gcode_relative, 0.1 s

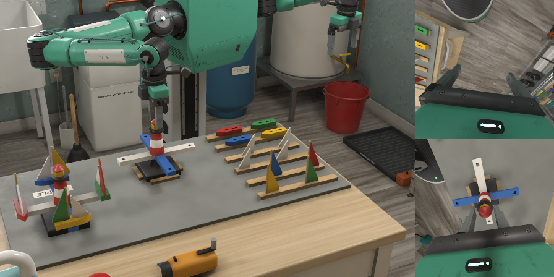R 419 -480 1022, 1 0 -100, 97 -26 1, 43. L 471 261 1095, 0 1 -100, 0 100 1, 110. Base. Camera 1748 -1349 1833, -68 55 -48, 62 78 1

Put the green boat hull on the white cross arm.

T1 G91 G1 X0.1 Y0.0 Z15.2
